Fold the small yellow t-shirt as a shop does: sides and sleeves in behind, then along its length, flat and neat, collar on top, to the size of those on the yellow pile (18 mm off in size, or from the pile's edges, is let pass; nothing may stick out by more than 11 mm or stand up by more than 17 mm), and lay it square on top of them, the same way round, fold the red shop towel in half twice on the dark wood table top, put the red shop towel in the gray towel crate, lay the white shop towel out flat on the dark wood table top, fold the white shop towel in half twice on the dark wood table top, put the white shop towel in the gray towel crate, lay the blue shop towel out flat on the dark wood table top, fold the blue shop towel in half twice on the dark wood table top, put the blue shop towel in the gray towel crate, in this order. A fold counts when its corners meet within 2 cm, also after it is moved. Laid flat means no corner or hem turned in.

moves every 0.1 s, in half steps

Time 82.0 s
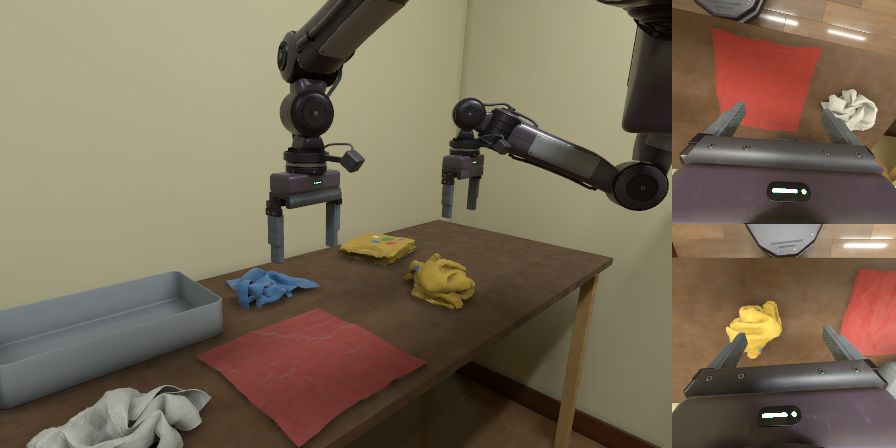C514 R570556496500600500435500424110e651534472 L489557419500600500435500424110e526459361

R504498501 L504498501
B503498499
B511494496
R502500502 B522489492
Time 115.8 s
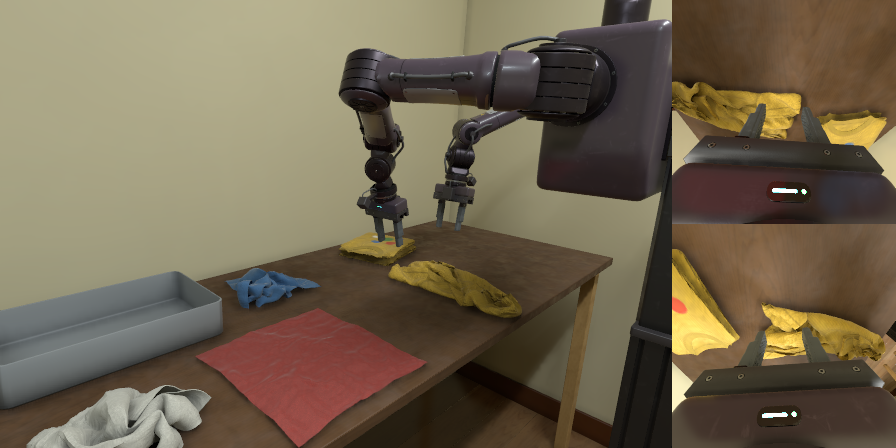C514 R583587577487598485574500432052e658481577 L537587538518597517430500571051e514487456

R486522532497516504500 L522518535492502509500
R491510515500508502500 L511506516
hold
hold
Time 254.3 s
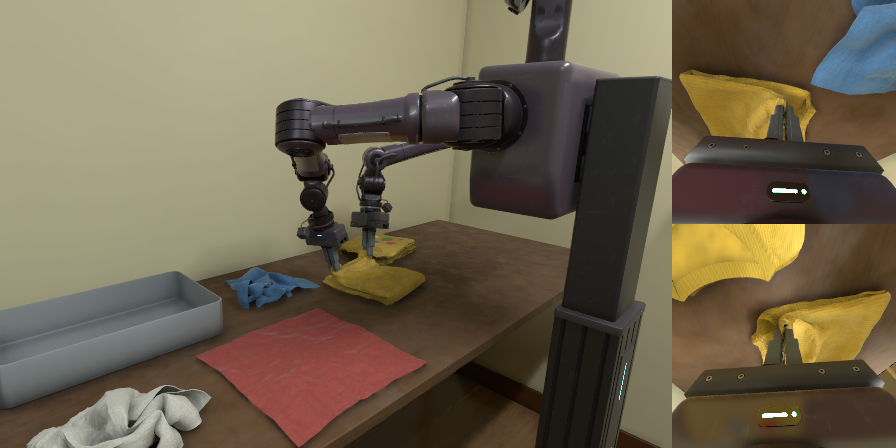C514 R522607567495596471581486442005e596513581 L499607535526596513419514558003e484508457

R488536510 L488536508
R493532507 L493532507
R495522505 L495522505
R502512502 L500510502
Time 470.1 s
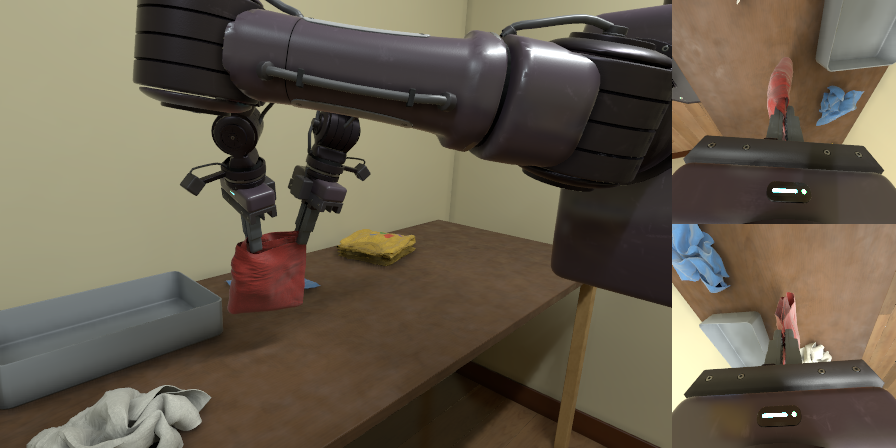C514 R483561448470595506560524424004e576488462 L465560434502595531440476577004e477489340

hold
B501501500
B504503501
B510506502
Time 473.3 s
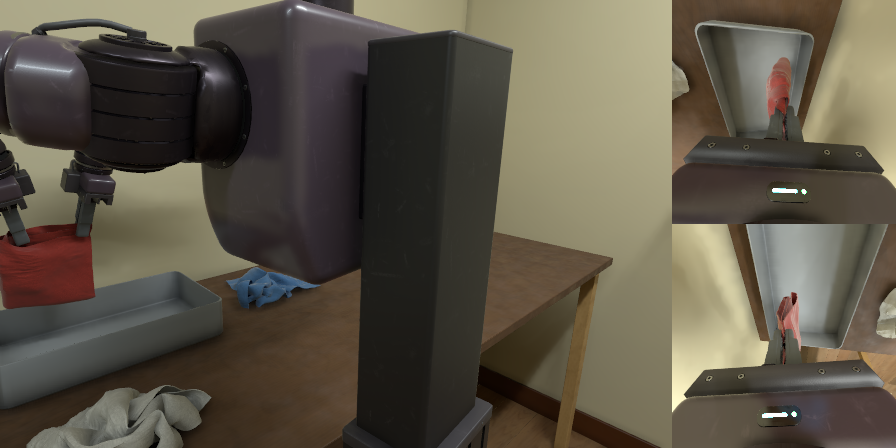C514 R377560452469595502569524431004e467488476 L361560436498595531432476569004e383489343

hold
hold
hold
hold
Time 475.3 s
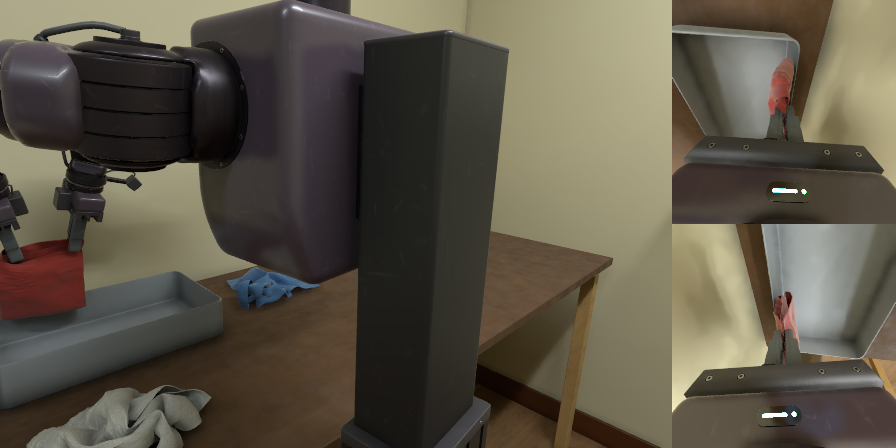C514 R367572459469595502568524431004e462495469 L351571443499595531432476570004e382494354

R494546509 L492546509
R498548508500502500500 L497546507
R502546502 L499546504500500500500
R509540496 L507540495
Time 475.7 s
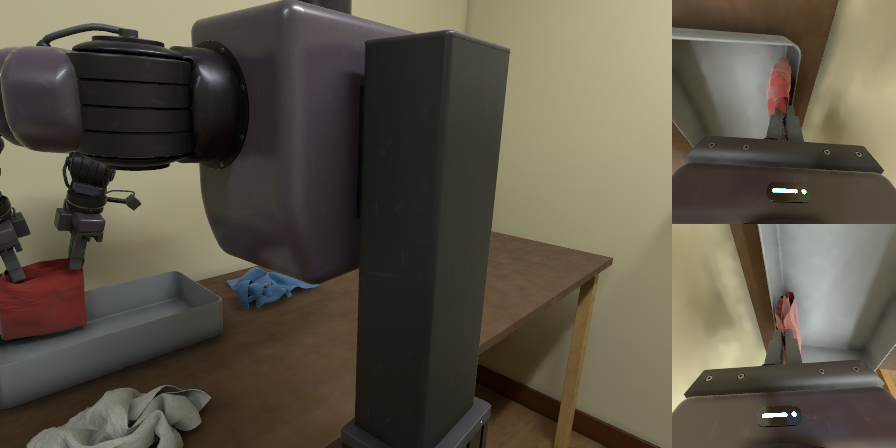C514 R365582461469595502567524430004e461501465 L349582445498595531432476570004e382498357

R519534487 L517534487
R529530477 L525530476
R534528472 L530528471
R532530472498500500500 L532530472498500498500e501508482
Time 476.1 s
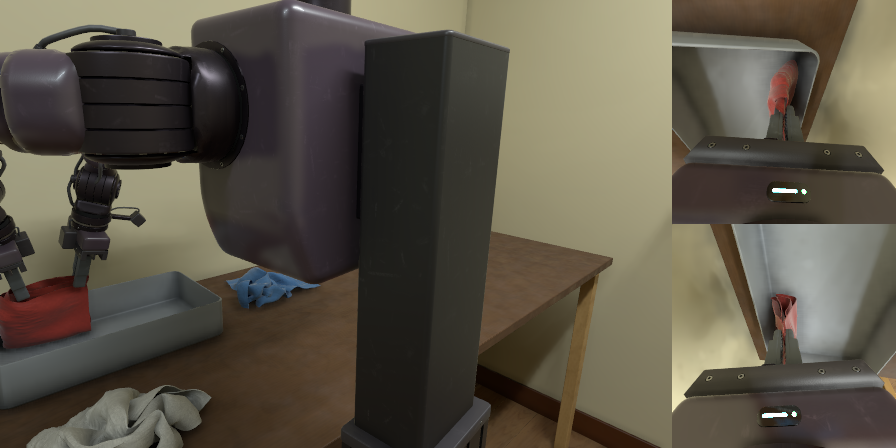C514 R370590457469595503567524430004e463505469 L353590440498595532433475570004e382502352

R529532475496500497500 L528530473496500497500
R529532477497500495500 L525532476496500497500
R527532477496500497500 L527534477496500497500
R527532475496500497500 L527532475496500497500
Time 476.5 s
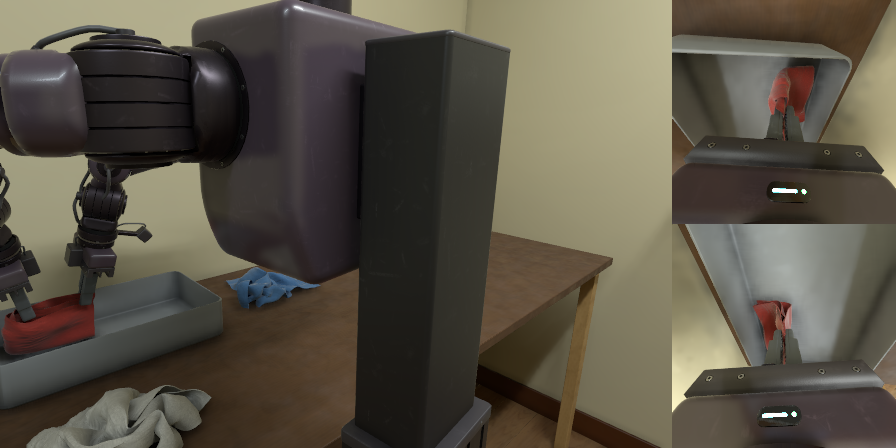C514 R375597451470596501568521430004e464509472 L358597435500596530432478570004e382504348

R529530475496500497500e500514498 L525528474497500495500
R527528477495500495500 L525528476495500495500
R525528478495500495500 L527528479495500495500
R525526478495500495500 L525526478495500495500
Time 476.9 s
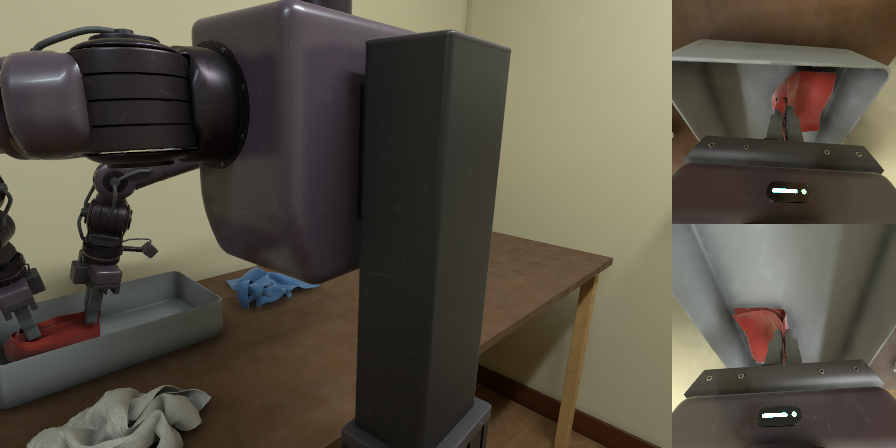C514 R380604446473596498568517429004e465512472 L363604430503596527431483571004e383506346

R524524480495500495500 L523526478495500495500
R526524481495500495500 L523524478494500497500
R524522480495500495500 L522522480494500497500
R520516483494500497500 L520516483497500495500
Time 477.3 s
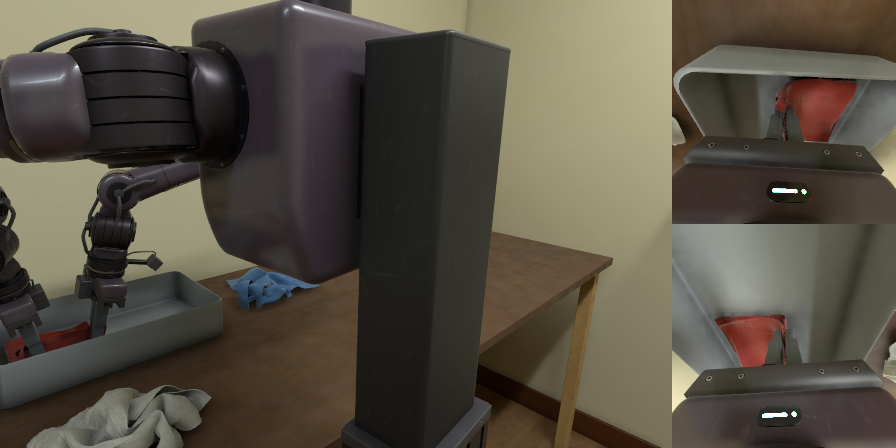C514 R384610441477597494569512429004e465515472 L368610425506597523431488571004e383509345

R514510489496500497500 L514510489496500497500
R509504496
L504500499
hold
hold
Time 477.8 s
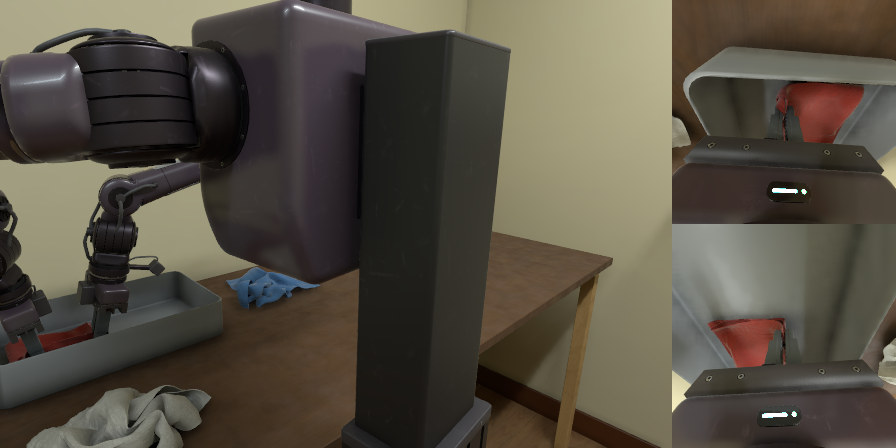C514 R386611440478597493569510428004e466517472 L369611424507597522431490571004e383509345

hold
hold
hold
R506498501 L504496501
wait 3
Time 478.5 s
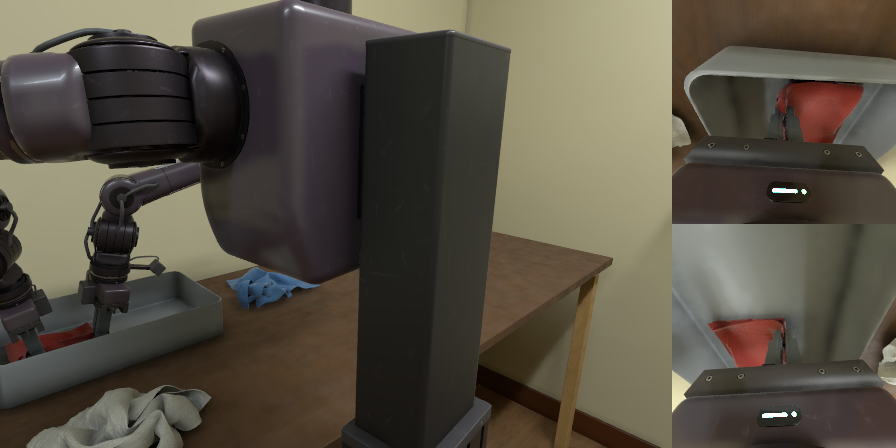C514 R386611440478597493569510428004e466517472 L369611424507597522431490571004e383509345

R507498495500500500515 L507500495500500500515
R512500492500500500534 L512500492500500500534
R514500490 L514500489
R512500490 L512500490
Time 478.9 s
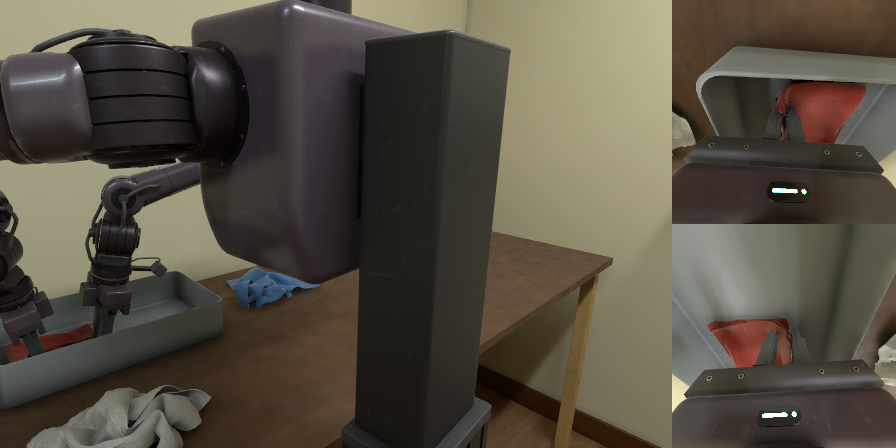C514 R388611439478597493569511428027e466517473 L371611422507597522431489571014e383509343

R509500494 L507500493
hold
hold
hold
L504498501
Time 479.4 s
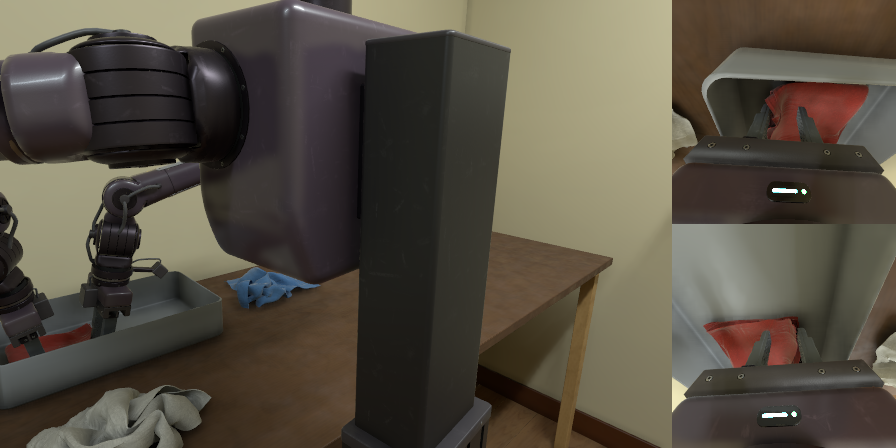C514 R388612438478597493569510428038e467517473 L371612422508597522431490571038e383509342

hold
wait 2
R504492499 L504492499
R504484499 L504484499
R504474499 L504474499
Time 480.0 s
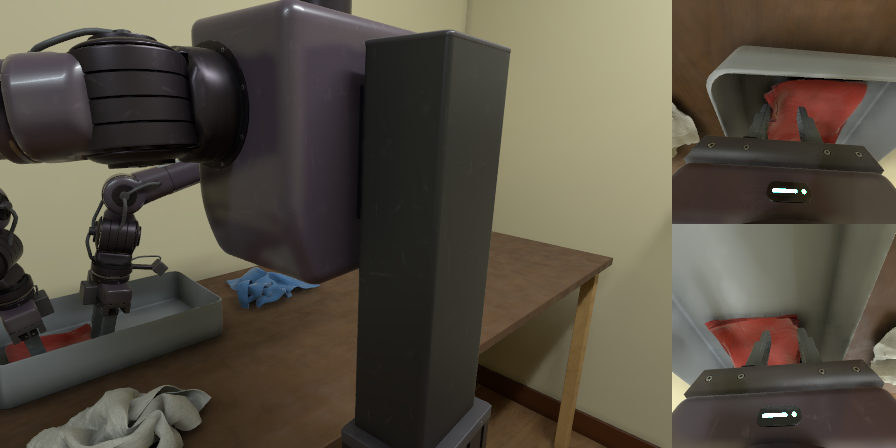C514 R389610438478597493569510428038e467516473 L372610421508597522431490571038e383509342

R504466499500500500503 L502466498500500500503e498482500
R504460501 L502458498
R504456501500500500507 L502456498500500500507
R506452503498500500500e500472508 L500452498498500498500
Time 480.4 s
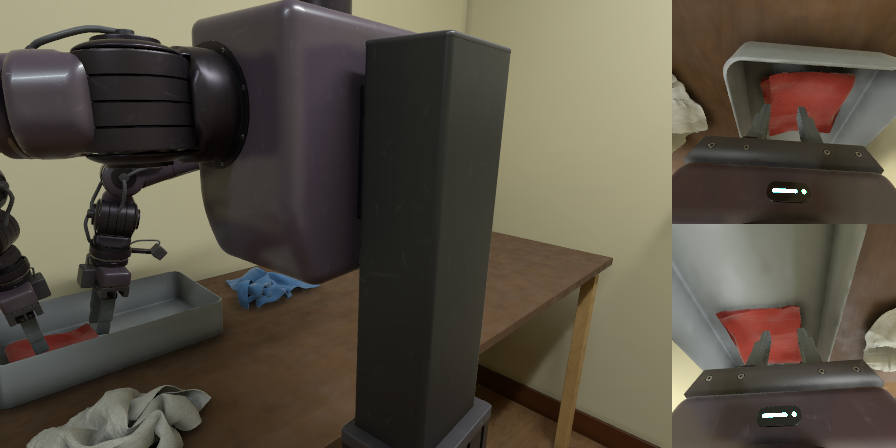C514 R389601438478597493569510428041e467512476 L372601421508597522431490571042e383505339

R507448505496500497510e500468508 L496446497498500498511
R506442511 L493442497498500498500
R508440514498500498500 L489440496496500497500
R508446514498500498500 L490446498
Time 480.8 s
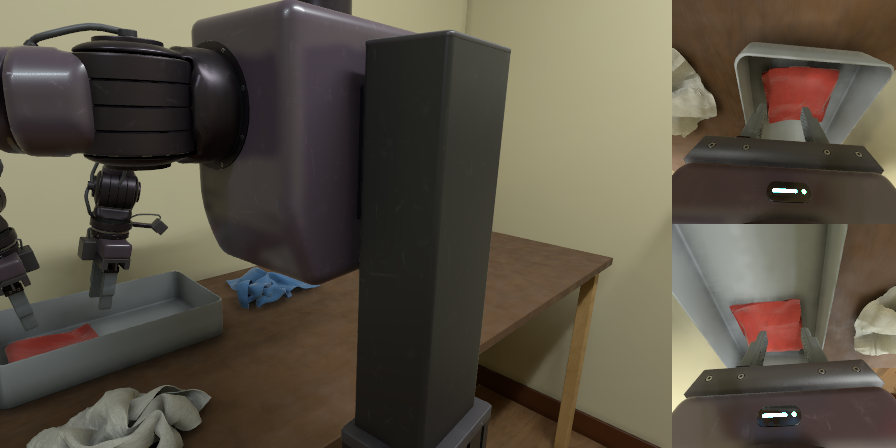C514 R390589440480597491569508428048e468505479 L369589420510597520430492571049e383500338

R506460509 L494460499
R505478505 L496480497
R504492501500500500503 L500492500
R504500501
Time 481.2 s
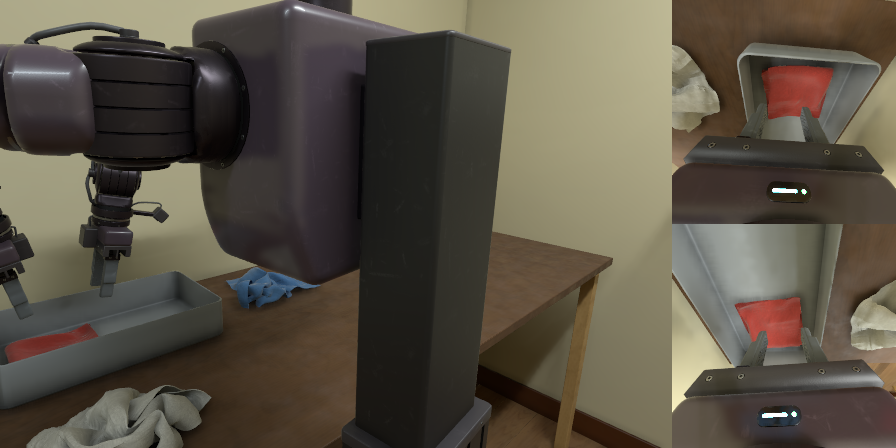C514 R390585441480598491569507428048e469503480 L368585420510598520431493572049e383498338

hold
hold
hold
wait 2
R518502510493500503497
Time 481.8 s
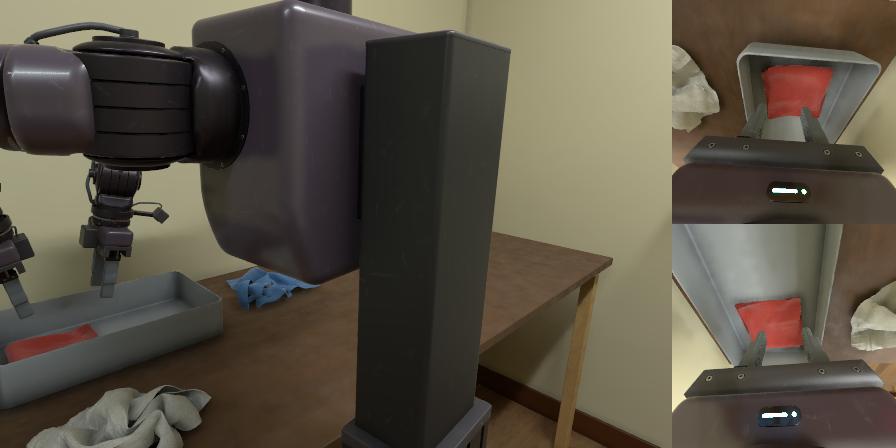C514 R390585441480598491569507428051e469503480 L368585420510598520431493572049e383498338

R537506519488500508494
R559510534484500511500 L504498501
R574512541479498514491
R579514544477498516500e613532581
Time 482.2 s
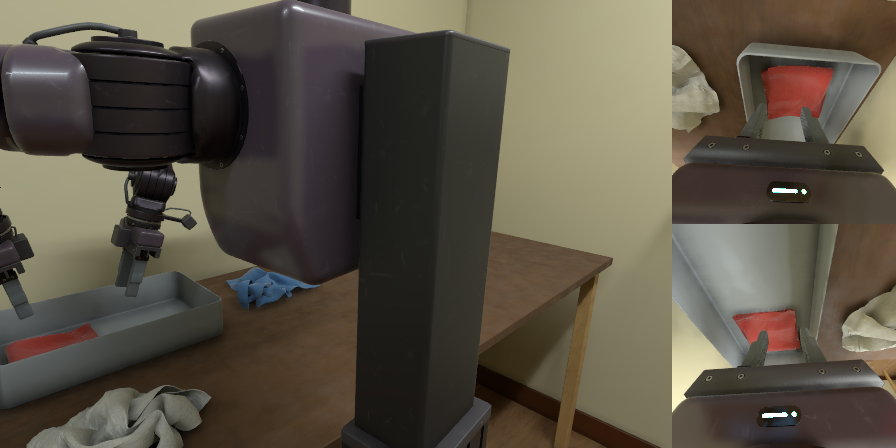C514 R401587448473594479569504428042e485508496 L368585420510598520431493572049e383498338

R576512541477500516500e614528565
R561510532481500513500e597518545
R544506523486500510500
R524504513
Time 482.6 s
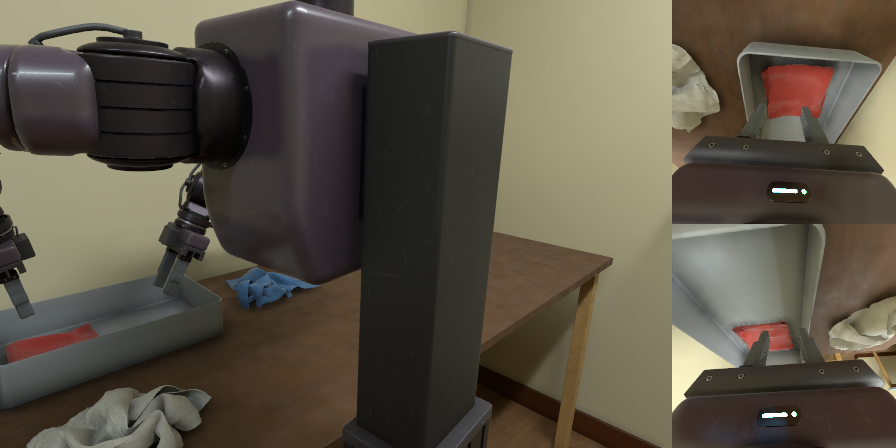C514 R414590455464587466569501428042e506513507 L368585420510598520431493572049e383499338

R507502503498500502497
R500500498500500500497
R502498500500500500497
hold
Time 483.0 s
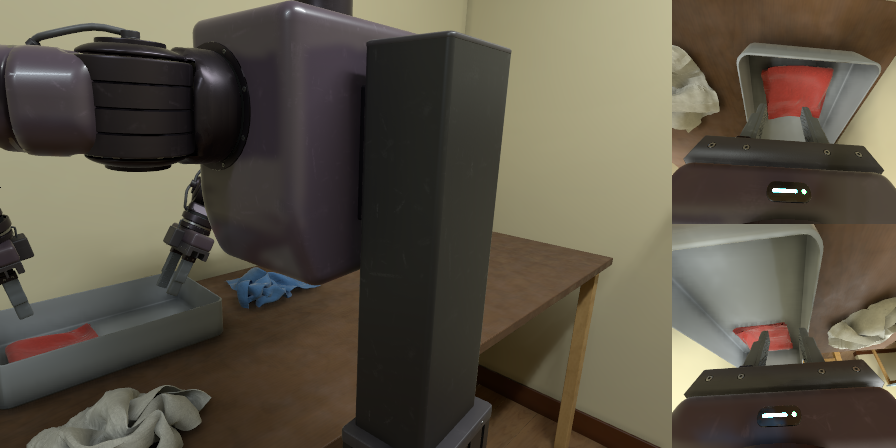C514 R415590456463586466569500428042e508513507 L368585420510598520431493572049e383499338

R504498501500500500497
hold
hold
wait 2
R502500498
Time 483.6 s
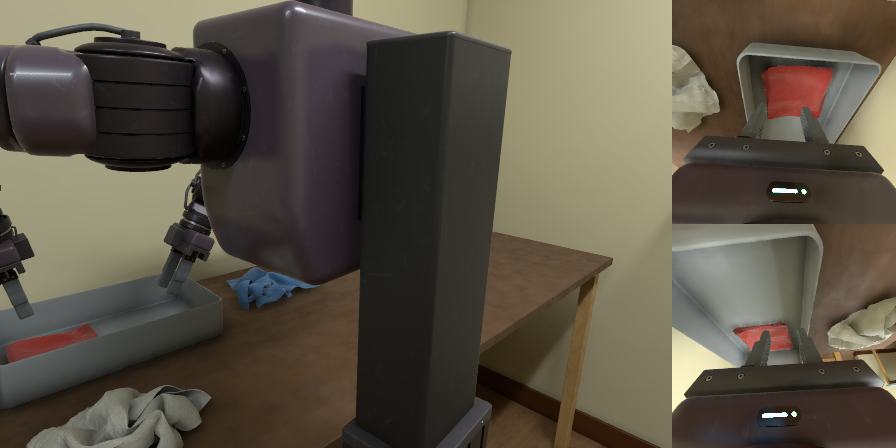C514 R415590456463587466569500427039e508513507 L368585420510598520431493572049e383499338

R500500498
hold
hold
hold
B497498499
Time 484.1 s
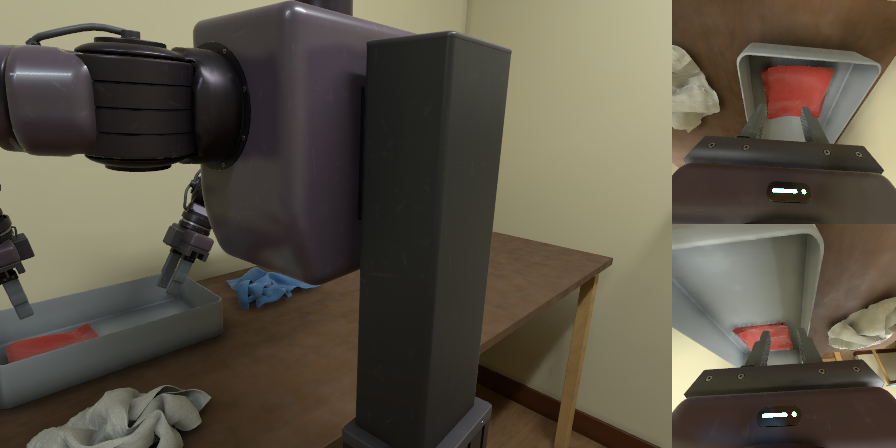C514 R415590456463587466569500428039e508513507 L368585420510598520431493572049e383499338

B490492497
B480483494
B470475491
B461468488
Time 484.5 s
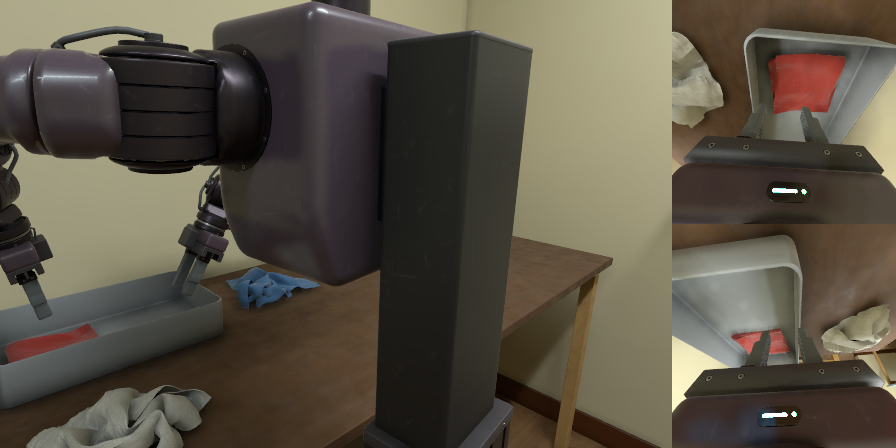C514 R425590457463587466568500426039e520513507 L378585422511597520432493573049e393499339

B455463487
B453461486
B454462486
B456465486
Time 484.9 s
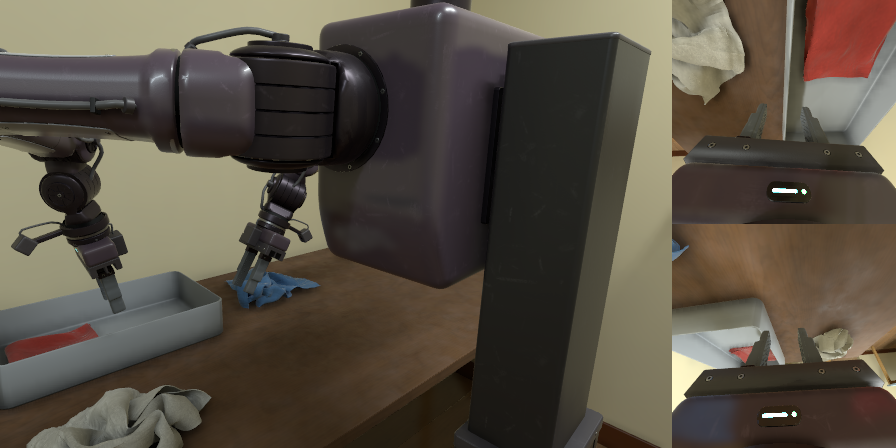C514 R456590460461586468564501424039e551513506 L408584427511598519435492576049e417499344

B461469488
B469475491
B478482494
B488490496
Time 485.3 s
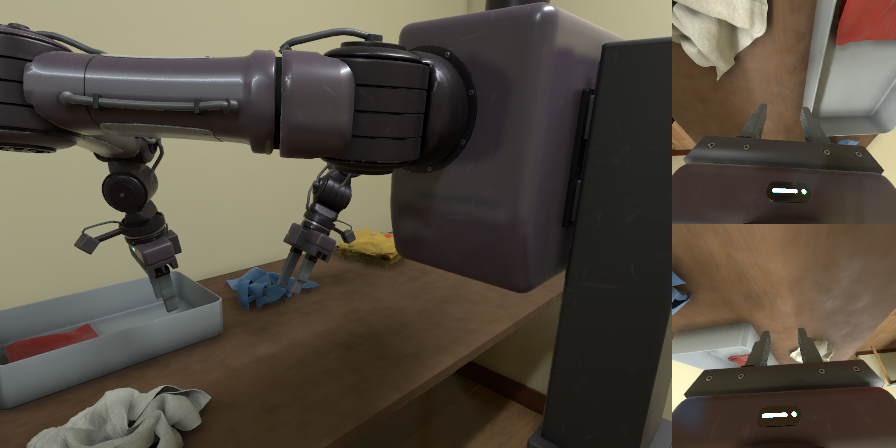C514 R477590461460586469562501422039e573513504 L428584429511598519437492577049e434499346

hold
hold
hold
hold
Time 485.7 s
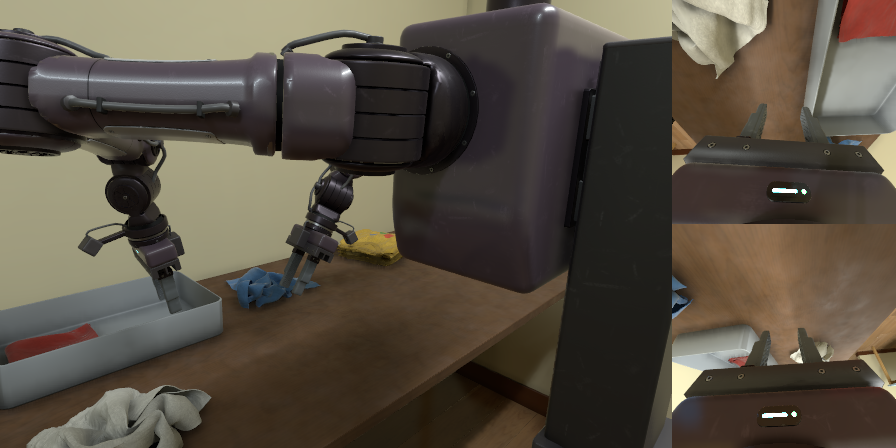C514 R477591461461587469562500422039e574513504 L427586430512598519437493578049e435499347

hold
hold
hold
hold
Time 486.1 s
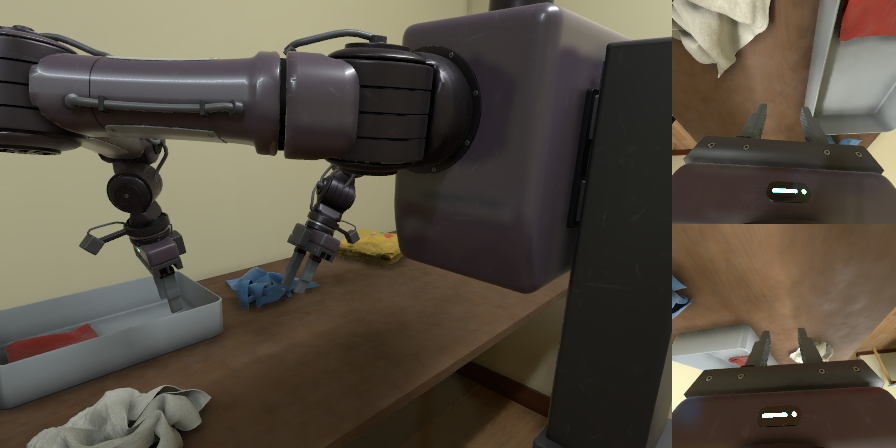C514 R478590461460586469562500421039e575513504 L428585430512598519437492578049e435499346

hold
hold
R502500492496506499500
R499502484492512498500
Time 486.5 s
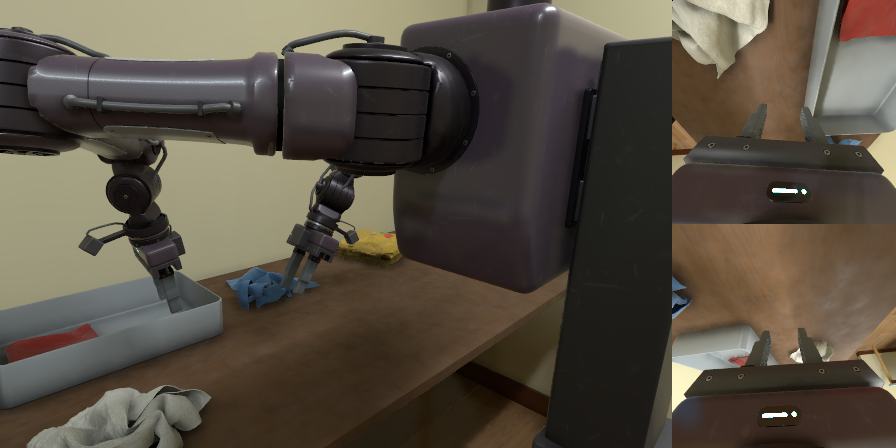C514 R477590460460586469561499420039e575513504 L428585430512598519437493578049e435499346

R495504473486520497500
R492504468485526495500
R493506464483528495500
R491506464483526495500
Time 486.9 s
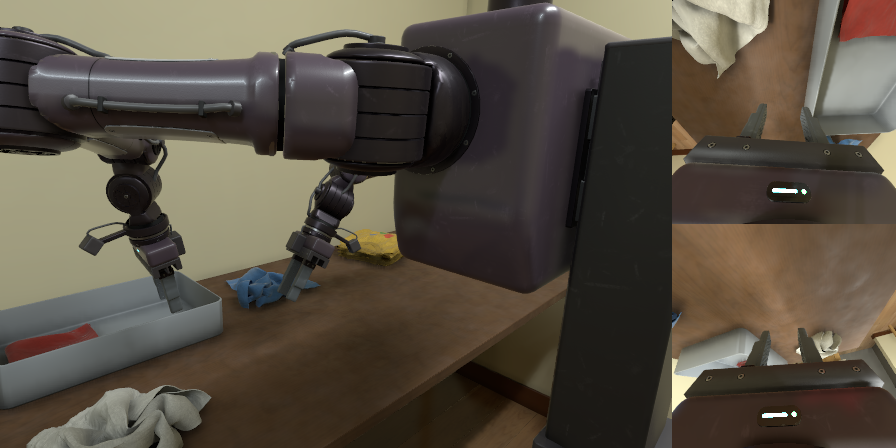C514 R475592454457584467545488412039e574518502 L428585430512598519437493578049e435499346

R491506464481526494500
R492506466481528494500
R492506466482528497500
R492506466482528497500
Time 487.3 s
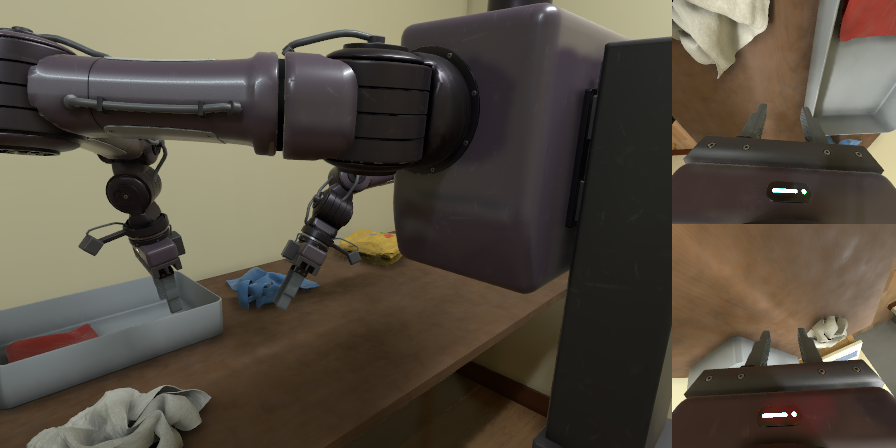C514 R473593446453581464525474407039e573524500 L428585430512598519437493578049e435499346

R492506466483528495500
R492506466483526495500e490520490
R492506466483526495500
R493506464481528494500
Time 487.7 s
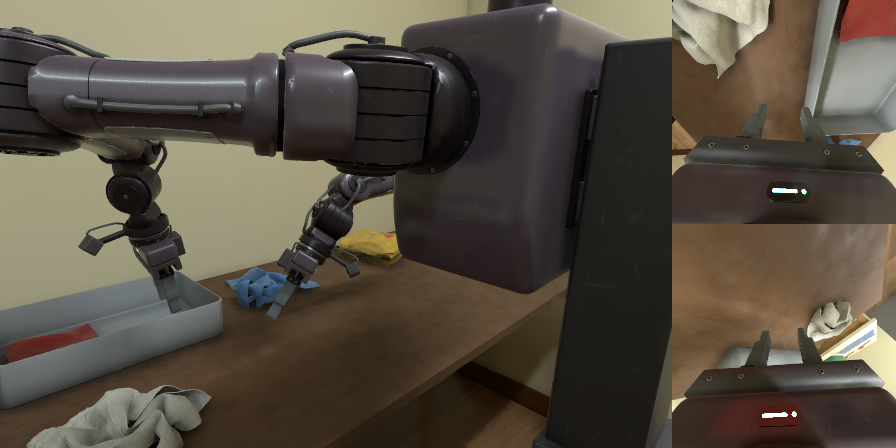C514 R471595438450578464505461408039e571529498 L428585430512598519437493578049e435499346

R490506466480528496500
R492508468482528497500
R492506466483528495500
R492506466483526495500
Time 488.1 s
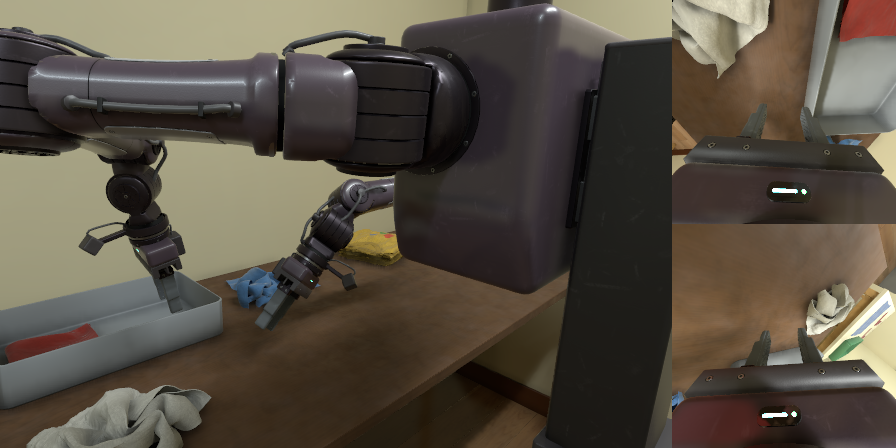C514 R468597431445575464484448416039e571536495 L428585430512598519437493578049e435499346

R492506468482526497500
R492506468482528497497
R492506466483528495500e492524480
R492506466483526495500e490522480
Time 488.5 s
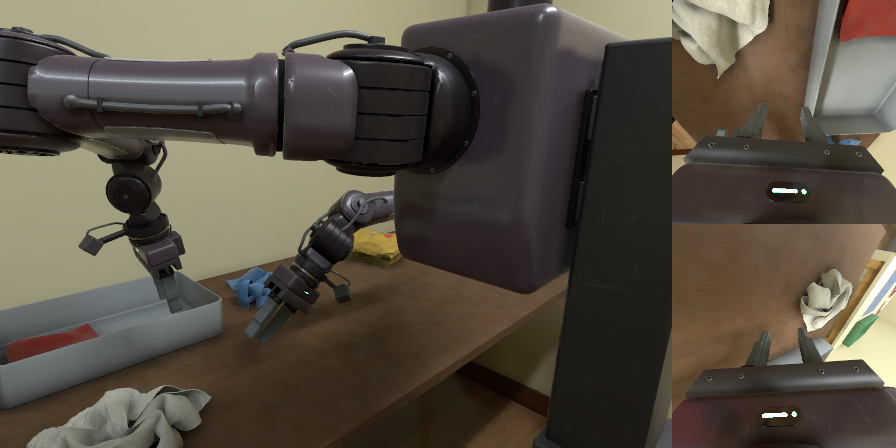C514 R466598425441573466467440427039e570542490 L428585430512598519437493578049e435499346

R492508468483526495500e492526478
R492506468481528494500e494530477
R492506466481528494500e495528475
R494506468482526497500
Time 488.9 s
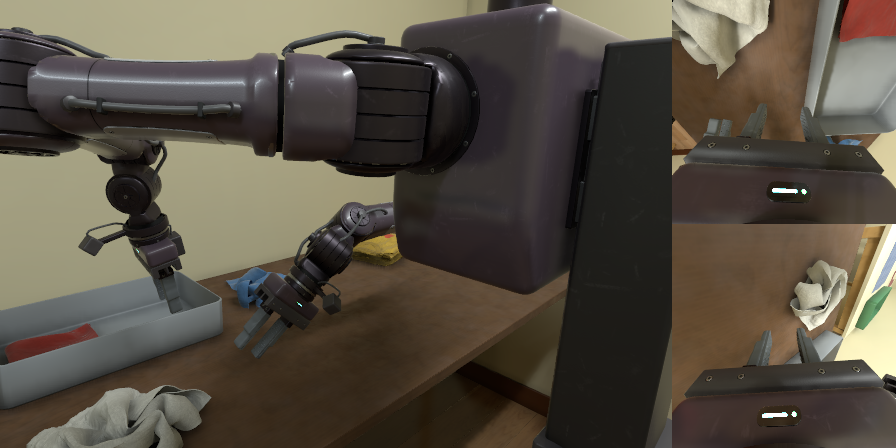C514 R463600416437571469449432448036e568548485 L428585430512598519437493578049e435499346

R495506475486522497500
R498504481490516498500
hold
R502500498
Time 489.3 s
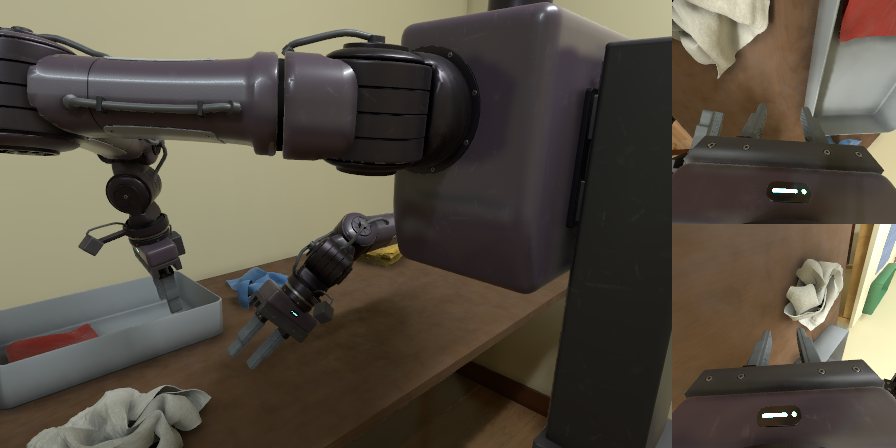C514 R462601412435570471442429459036e568552481 L428585430512598519437493578049e435499346

R502498500500500500500
hold
hold
hold
R502498498506496503500
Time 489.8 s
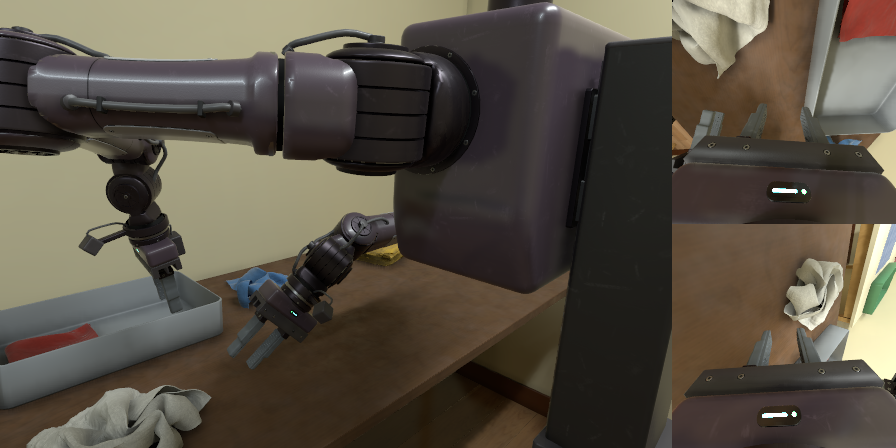C514 R462601412435570471442429459036e568552481 L428585430512598519437493578049e435499346

R500500498509490506500
R498502498514484511500
R497504495518480514500
R497504495520480514500
